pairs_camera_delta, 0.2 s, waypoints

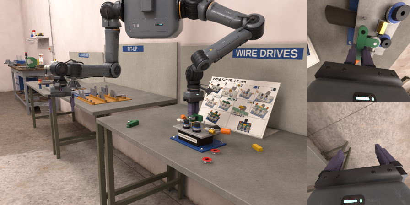R -469 40 1287, 1 99 17, -92 8 -40, 94. L 196 63 1259, 0 98 21, -82 12 -56, 20. Base. Camera 442, -1 -98 -21

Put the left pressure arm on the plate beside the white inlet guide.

R: position x=+0 y=+0 z=+0 | L: position x=+0 y=+10 z=+2 rotation rx=-0.1 ry=+0.0 rz=+0.0 grip=-20 | base forward=+0 left=+0 turn_left=+0.0
